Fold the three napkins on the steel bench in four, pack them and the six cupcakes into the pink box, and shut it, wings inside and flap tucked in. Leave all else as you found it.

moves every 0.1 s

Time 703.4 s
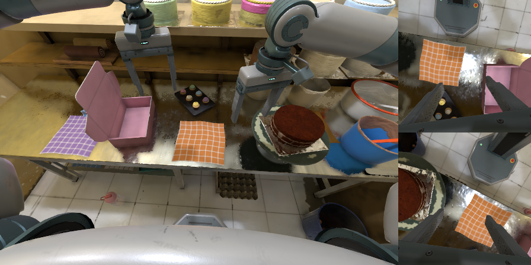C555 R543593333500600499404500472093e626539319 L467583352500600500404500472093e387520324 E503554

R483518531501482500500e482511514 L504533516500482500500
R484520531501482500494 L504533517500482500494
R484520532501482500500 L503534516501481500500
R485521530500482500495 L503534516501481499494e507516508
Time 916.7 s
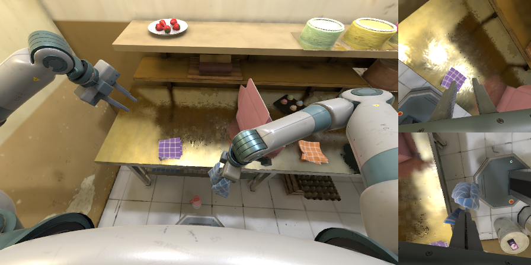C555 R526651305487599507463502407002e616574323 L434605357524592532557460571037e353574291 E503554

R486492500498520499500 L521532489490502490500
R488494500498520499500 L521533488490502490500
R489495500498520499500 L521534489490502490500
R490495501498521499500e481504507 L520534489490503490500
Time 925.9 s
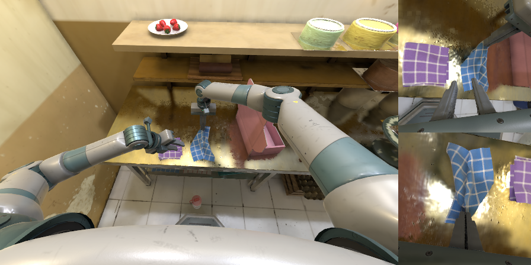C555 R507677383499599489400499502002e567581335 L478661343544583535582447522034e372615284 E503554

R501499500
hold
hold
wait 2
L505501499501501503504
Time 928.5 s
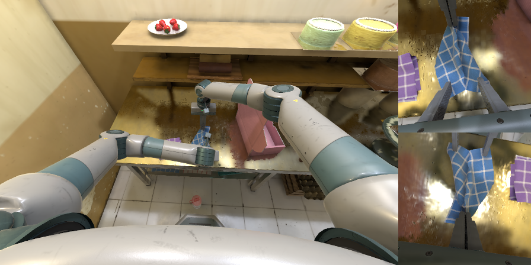C555 R506677383499599490400499502002e566580335 L508684343501588548600500498063e423618318 E503554

R501499499 L501514498
L500510499
L501506499500500500510
hold
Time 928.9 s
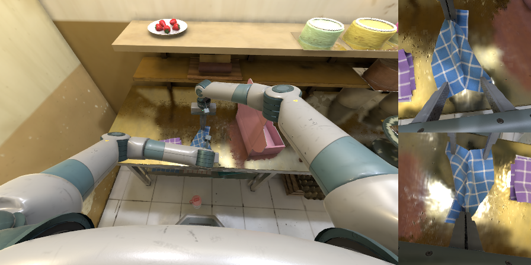C555 R506677383499599490400499502002e566580335 L508688343501588547600500498075e424619317 E503554

L500501500500500500511
R501499498 L500501500
R501500498 L499501501500500500510
L500501502
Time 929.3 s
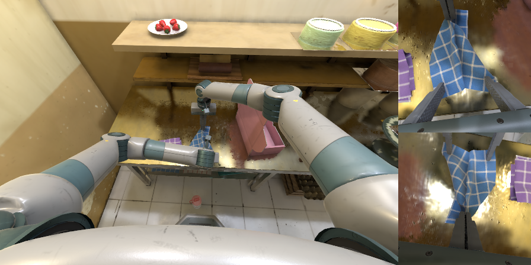C555 R507677383499599490400499502002e566581336 L508688343501588547600500498095e424619317 E503554

R500501498 L500501502500500500511
R500500498 L500501502
R500500497 L500501502500500500511
R501500497
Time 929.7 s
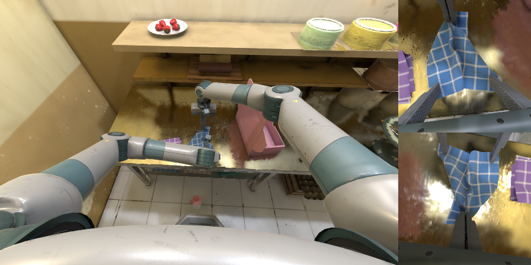C555 R507677383499599490400499502002e566581335 L508688344501588547600500497117e424619317 E503554

L500501502500500500511
hold
L499500501500500500491
L499496500500500500490
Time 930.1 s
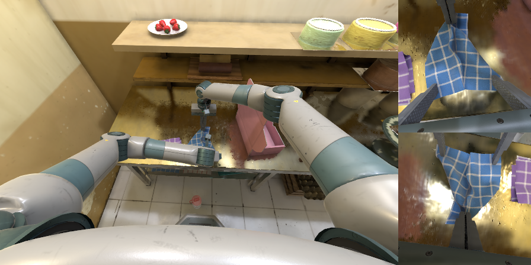C555 R507678383499599490400499502002e567581335 L508688345501588547600500497128e424619317 E503554

L499491499500500500490
R500499499 L500484498500500500497
L500478497500500500490
L500478497500500500495e501487510
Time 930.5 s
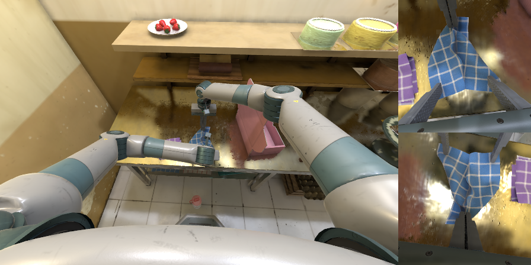C555 R507678382499599490400499502002e567581335 L508684344501588547600500497108e423618318 E503554

L501480498e501485512
L500487499e502487510
hold
hold
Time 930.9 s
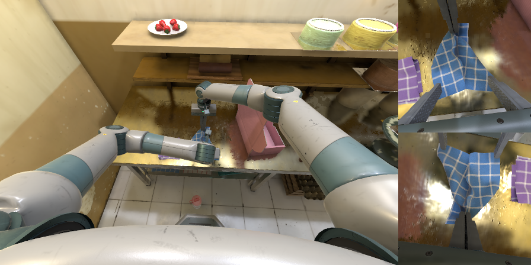C555 R507678382499599490400499502002e567581335 L508679344501588547600500497110e424614321 E503554

hold
R500499498
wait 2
L501502498498500500479
L501505498497500500460
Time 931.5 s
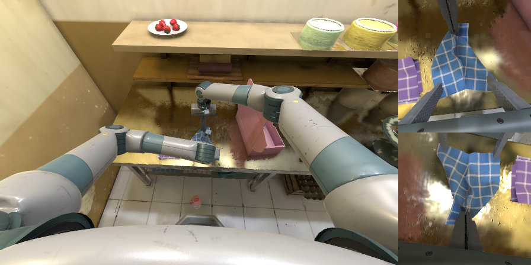C555 R507678382499599490400499502002e567581335 L508680344501588547600500497091e424614321 E503554

L501508497494500500478
L501510497493500500478
L500510498494500500500
L500511498495500500500
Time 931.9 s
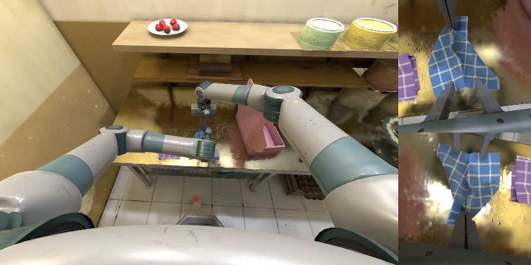C555 R507678382499599490400499502002e567581335 L509683343501592540600500497048e424614321 E503554

L500512498
L500513498
L501512499
L500510500500500500510
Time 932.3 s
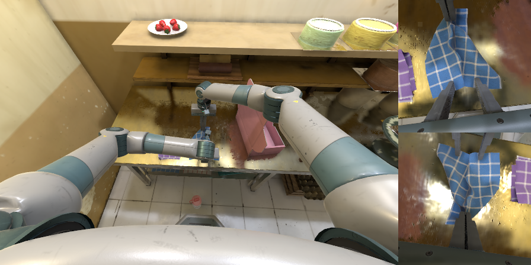C555 R507678382499599490400499502002e567581335 L508687343501593538600500498048e424616320 E503554

hold
L500503499500500500511
L500501500
R501500498 L500501500500500500510
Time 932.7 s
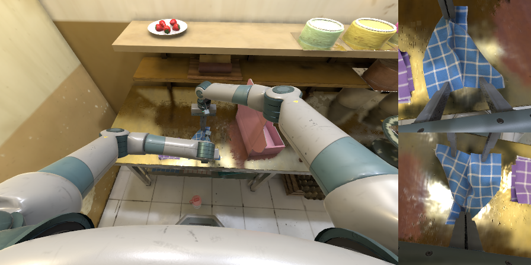C555 R507678382499599490400499502002e567581335 L509689344501593538600500497069e424616320 E503554

L500501501
L500501501500500500510
R501500498 L500501502
R501500498 L500501502500500500511
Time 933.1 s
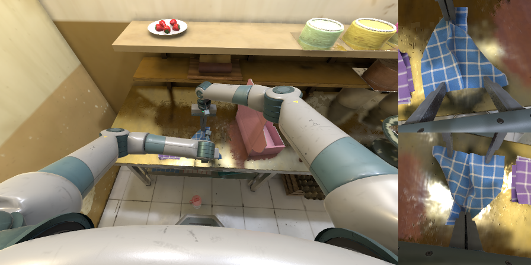C555 R507678382499599490400499502002e567581335 L509689344501593538600500497089e424616320 E503554

R502501498 L500501502
L500501502500500500510
R501500498
L500501501500500500511
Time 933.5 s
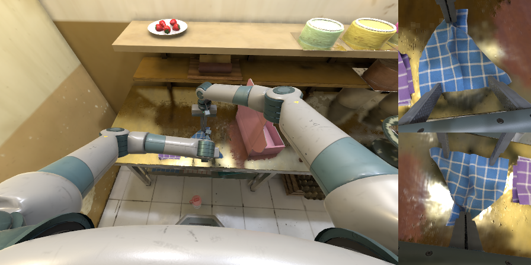C555 R507679382499599490400499502002e567582335 L509689345501593538600500497110e424616320 E503554

R501499498
L500500500500500500494
L500495499
L500489498500500500496
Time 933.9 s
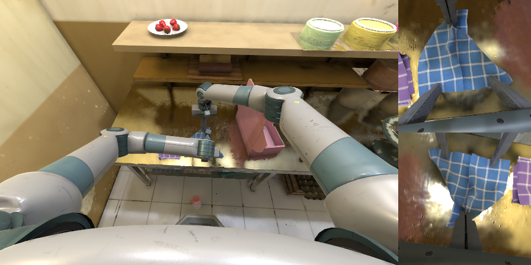C555 R508679382499599490400499502002e568582335 L509689345501593538600500497114e424616320 E503554

R500499499 L500481498
L500478497500500500484
L500479497e500490508
L500484496500500500483
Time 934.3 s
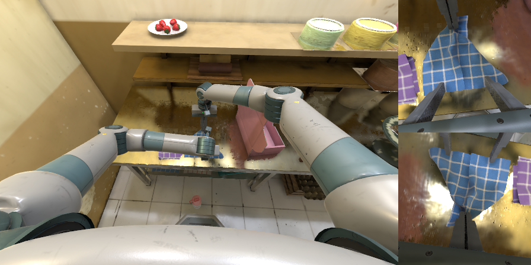C555 R507679382499599490400499502002e568582335 L509682345501593538600500497095e424614322 E503554

L500488496
L500490497500500500483
L500492497
L500493498
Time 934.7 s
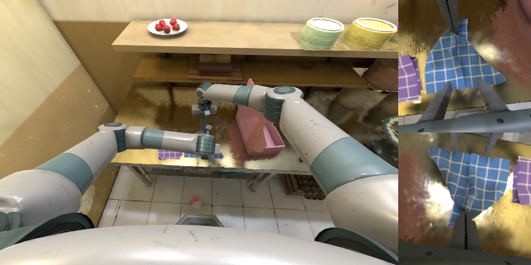C555 R507679382499599490400499502002e568581335 L509679344501593538600500497060e423612323 E503554

hold
hold
hold
hold
L501503501502500500488
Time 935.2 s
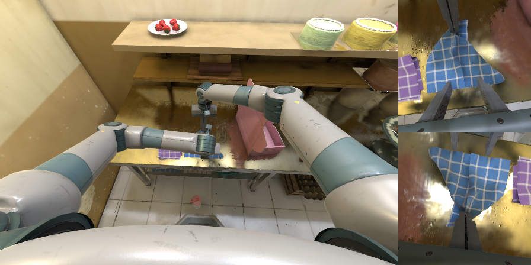C555 R507679382499599490400499502002e568581335 L508678344501593538600500497060e423612323 E503554

L501507504503500500477
L501512507505500500500
L501514509506500500489
L501516509506500500500
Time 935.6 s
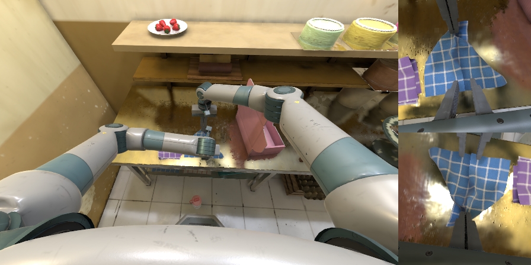C555 R507679382499599490400499502002e568581335 L509681346501591542600500497026e424613322 E503554

L501515507505500500500
L500514505
L500513503
L500511501
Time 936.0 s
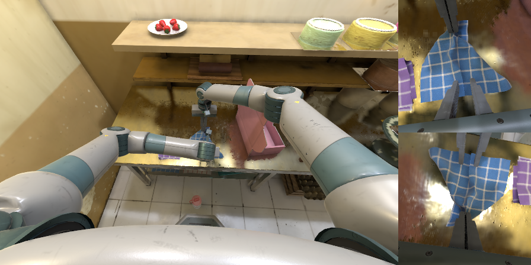C555 R507679382499599490400499502002e568581335 L509686348501589545600500497026e424615320 E503554

L500508501
hold
hold
L500501499500500500492
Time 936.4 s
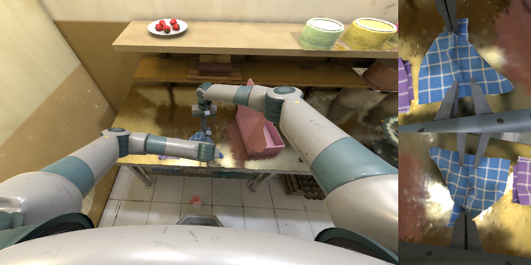C555 R507679382499599490400499502002e568582335 L509688349501589546600500497026e425616320 E503554

hold
L500501498
hold
L500501498500500500496
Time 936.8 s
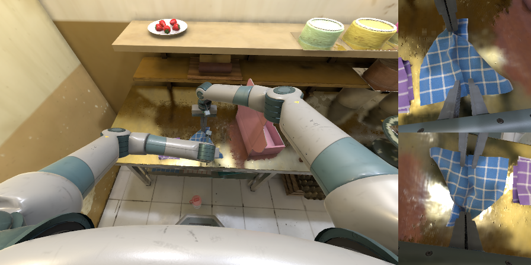C555 R507679382499599490400499502002e568582335 L509688349501589546600500497015e425616320 E503554

hold
L500501497500500500494
L500501496
L500502496499500500497
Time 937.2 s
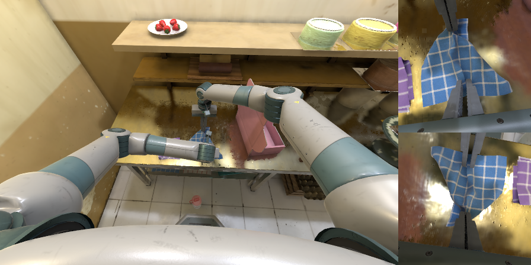C555 R507679382499599490400499502002e568582335 L509688348501589546600500497007e425616320 E503554

L500502496
L499502495
hold
L499502495
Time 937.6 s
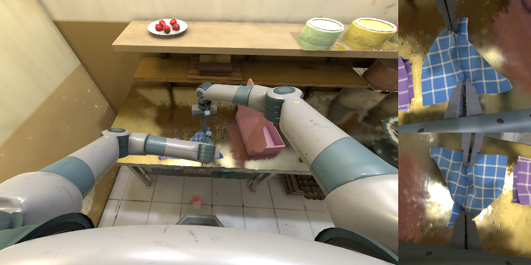C555 R507679382499599490400499502002e568582335 L509688348501589546600500497007e425617320 E503554

hold
L500502496
L500502496
hold
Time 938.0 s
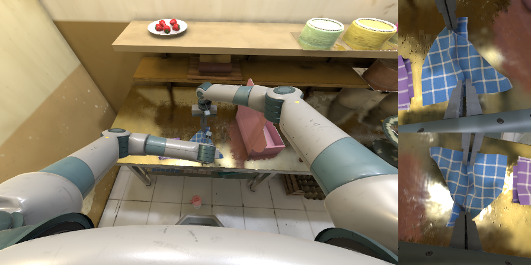C555 R507679382499599490400499502002e568582335 L509688347501589546600500497007e425617319 E503554

hold
hold
R500498499 L499498497
R500496500 L499493496
R500494500 L499486495e498493505
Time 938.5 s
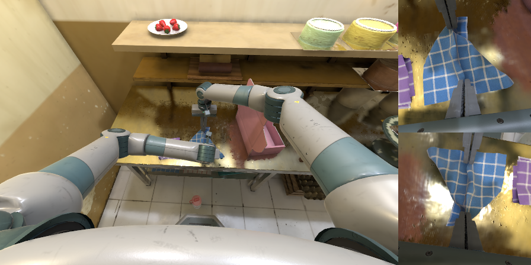C555 R507678382499599490400499502002e568581335 L509687346501589546600500497003e425617319 E503554

R501492501 L499481495500500500495e498491507
R501491500 L499477494
R501490500 L499476495
R500488499 L499474495
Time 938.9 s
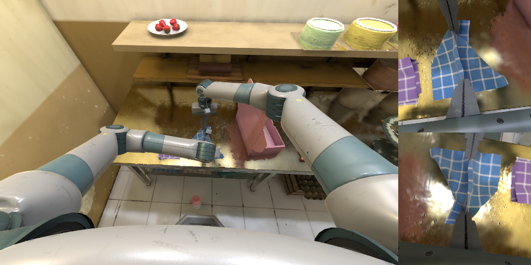C555 R508675382499599490400499502002e568580335 L509680345501589546600500497002e424614321 E503554

R500485499 L499474496e500483513
R499481499 L499472496e501475518
R500477499 L498470497e501472519
R500474499 L498469496e501470519
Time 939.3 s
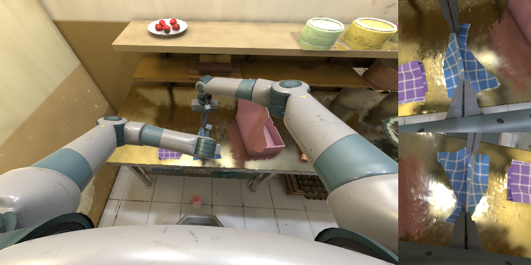C555 R507669382499599490400499502002e570577336 L508670344501589546600500497002e424607326 E503554

R500472498 L497468496e501468519
R500471499 L497468496e501470517
R500471498 L497469497e501469516
R499473499 L498472497e502470515
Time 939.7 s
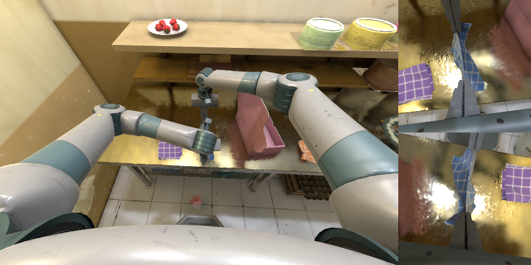C555 R507660382499599490400499502002e572571337 L507660343501589546600500497002e424598332 E503554

R499475499 L498475497e502473513
R500480499 L498480497e500480509
R500484499 L498485497
L499491498
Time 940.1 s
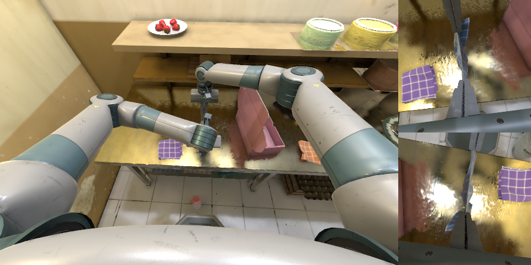C555 R507654382499599490400499502002e573567338 L506654342501589546600500497002e425590335 E503554

hold
hold
hold
hold
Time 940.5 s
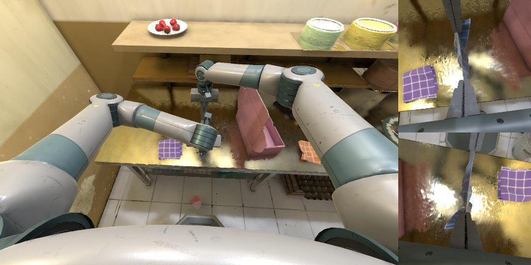C555 R507654382499599489400499502002e573567338 L506653342501589546600500497002e425589335 E503554

hold
hold
hold
hold
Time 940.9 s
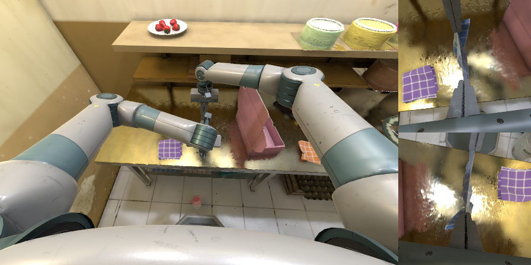C555 R507654382499599489400499502002e573567338 L506653342501589546600500497002e425590335 E503554

hold
hold
hold
hold
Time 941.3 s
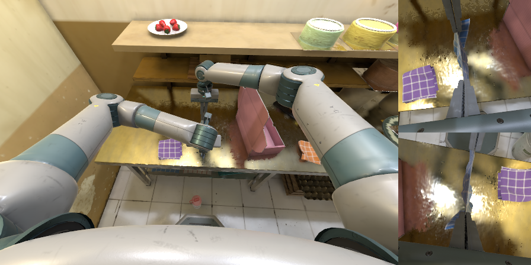C555 R507654382499599489400499502002e573567338 L506653342501589546600500497002e425590335 E503554

hold
R506498501499497497500 L505499500499500497500
R511499502499494494500 L511499501499500494500
R518499504498489491500 L518499503499500490500
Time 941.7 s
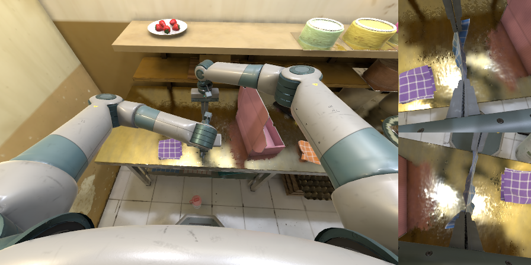C555 R509654383503599488400503498002e572567338 L508653343504589545600496497002e424590335 E503554

R522500505498486490500 L522499504499500488500
R526499506498484488500 L526500505498500486500
R528499506498483487500 L527500506498501485500
R527499506498482486500 L527500505498501484500
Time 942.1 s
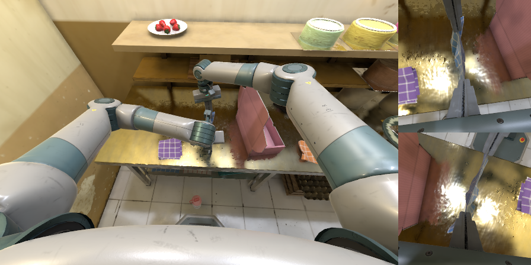C555 R518654385518597487403516479002e568566339 L517653345518588544598481497002e423593334 E503554

R525500505498482486500 L524500505498501484500e486509493
R520500504498483487500 L520500503498500485500
R513501502497484488500e474499500 L514501502498500487500
R507504502497486490500 L507504500498500488500
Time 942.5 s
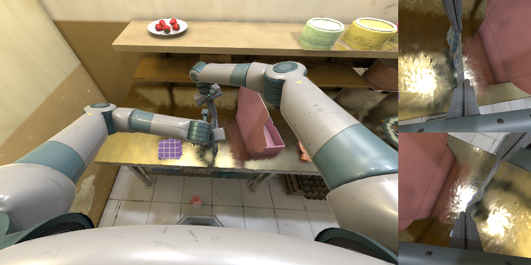C555 R524654386535593489413528461002e562565339 L523654347533585542594465498002e418596331 E503554

R501507500496488491500 L502508499498501489500
R498511500497491492500 L497512498498501491500
R495513499497493494500 L494514498498501493500
R493514499 L492514497498501496500
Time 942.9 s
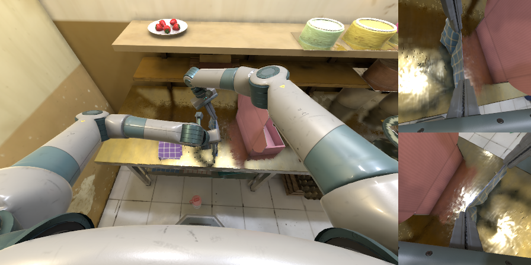C555 R524658387544589489420533450002e553567338 L523657347541582540590456498002e412600327 E503554

R490512498 L490513497
R487511497 L487512495
R484510496501499500500 L484511494498501500500e482499493
R481510495 L481510493e479498492
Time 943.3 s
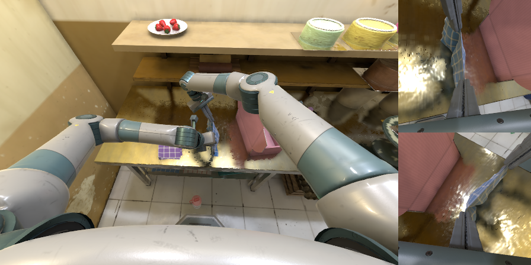C555 R519662386545589489421534449002e546571336 L518662347542582539589455498002e406602323 E503554

R479510494 L479510492498501500500e476498491
R477510493 L477511491e476499490
R476509493 L476511491498501500500
R477509493 L477511491
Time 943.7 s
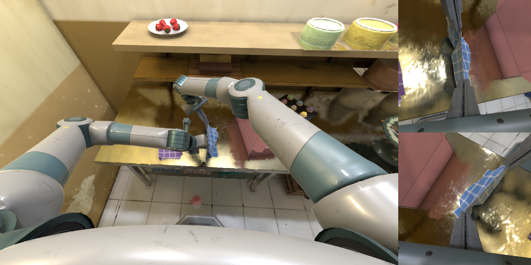C555 R511666384545589489421534449002e538574334 L510665345543582538589455498002e399602320 E503554

R478510493 L478511491
R479511493501501501500 L479512491499501501500
R480512493502502501500 L480513492498501502500
R480513493503503502500 L480514491498501503500e485497492
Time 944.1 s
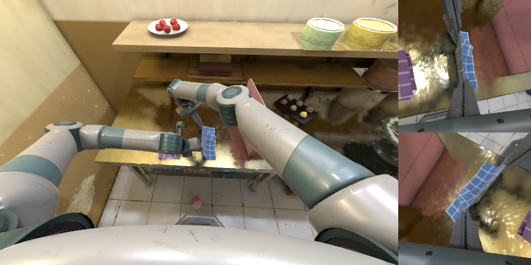C555 R504670382544589489420534450002e529578330 L504669343543583536589455497002e392602316 E503554

R481514493504505503500 L480515491498500504500e487497493
R481514493504507504500 L480516491499500505500e489498494
R481515492504508505500 L481516491499500505500e492499495
R483514493505508505500 L482516492499500506500
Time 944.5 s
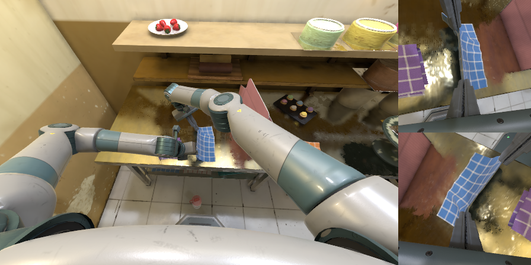C555 R498675380540591489415532458002e524582327 L497674341539585536591460498002e388602313 E503554

R485514493505509506500 L483515492499500507500
R486514493505510507500 L485515492499501508500
R487514493504511509500 L486515492500501510500
R488515493504511510500 L487516492500500512500
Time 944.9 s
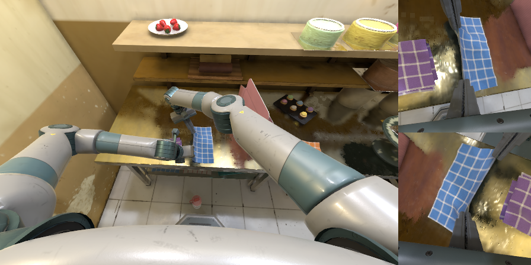C555 R493680378531594490409527469002e526584327 L492679339531588535595468497002e388603313 E503554

R489515494504512512500 L488515493500500513500
R490514494504512513500 L489515493500500514500
R491512494503512513500e530504507 L490514494500500514500e520502511
R492510494502510512500e526503505 L492511494500500512500
